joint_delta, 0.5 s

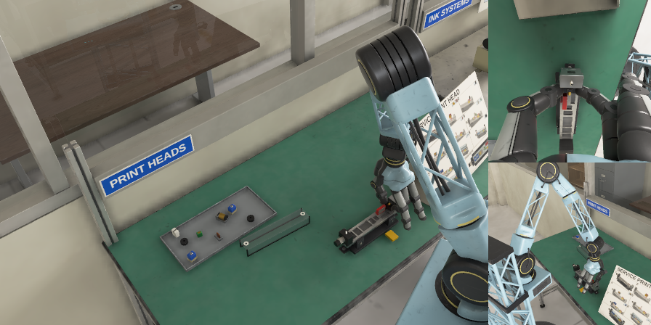R joints 1 30 -47 137 42 31 116, 369 -288 76, -4 1 -100, -95 31 4, 20, tips 0 -23 175, 30 101 174, 0 20 177, -30 95 176. Torso joints 479. Base. Camera 52 789 1279, 47 -56 -68, -81 -57 -8

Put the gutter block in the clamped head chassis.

R502501504502504496497485t500514495i500506496m500480492r500500500 B500500500
